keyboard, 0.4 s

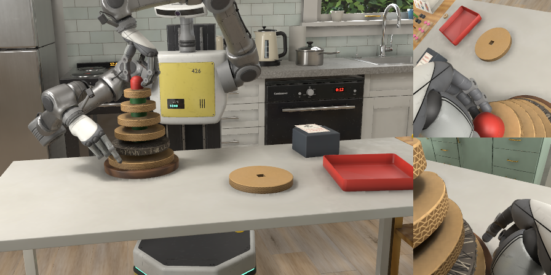R -283 399 1343, 51 82 25, 42 2 -91, 51, tips 11 5 134, 16 97 135, 7 47 81, -10 43 72. L -208 187 1402, -21 98 6, -96 -22 19, 35, tips 14 -22 134, 26 -73 135, 7 -74 135, -11 -47 60. Base. Camera 1240, -1 25 97, 100 2 0

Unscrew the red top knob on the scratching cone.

R> x1 L> a1 s2 e34 z10 thumb -1 6 0 index 0 -8 0 middle 0 -7 0 ring 0 2 4
